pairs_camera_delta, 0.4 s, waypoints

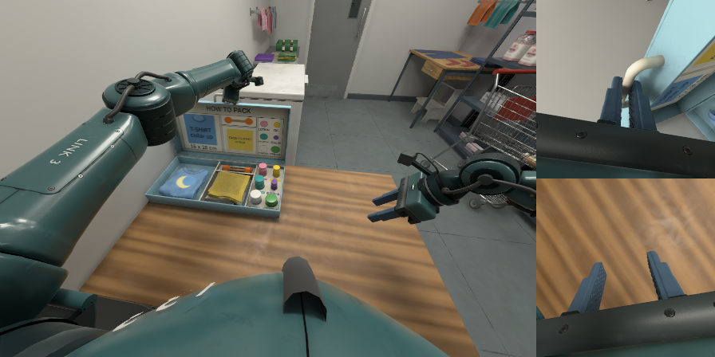R 283 80 467, -41 43 80, 55 -59 59, 51. L -156 -316 676, -38 -7 92, -11 99 4, 10. Base. Head 8 45. Camera 550, 0 -71 -71

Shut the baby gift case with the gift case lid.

R: position x=+0 y=+0 z=+0 rotation rx=-0.2 ry=-0.5 rz=-0.5 | L: position x=-1 y=+2 z=-5 rotation rx=+0.2 ry=-0.3 rz=-0.5 grip=-2 | base forward=+0 left=+0 turn_left=+0.0 | head pan=+0.1 tilt=+0.0
